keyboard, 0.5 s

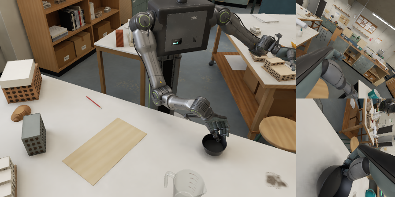R 383 891 834, 35 82 -45, 58 19 79, 0, tips 19 48 147, 24 65 149, 5 62 148, -14 57 144, -33 61 130. L 859 615 1109, 22 35 -91, -97 3 -22, 114, tips 18 13 147, 25 -124 148, 5 -124 149, -15 -125 145, -33 -123 122. Camera 941, 1 61 79, 100 -2 0

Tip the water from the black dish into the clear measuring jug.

R> a12 r93 s36 e11 middle 0 1 0 ring 0 1 0
